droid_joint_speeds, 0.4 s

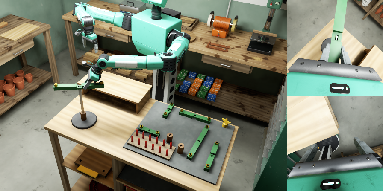R joints 109 62 -91 122 -74 98 -118, 462 -281 316, 0 0 -100, 0 -100 0, 110. L joints 100 23 -97 76 -87 54 12, 773 16 297, 42 -41 -81, -69 -73 1, 30. Torso joints 703. Base. Camera 1618 1147 1319, -61 -49 -62, -64 77 2

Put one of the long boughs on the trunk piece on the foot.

[0.00, 0.00, 0.00, 0.00, 0.00, 0.00, 0.00, 0.00, -0.19, 0.01, -0.08, 0.03, -0.17, -0.19, 0.06, 1.00, 0.000, 0.000, 0.000, 0.000]
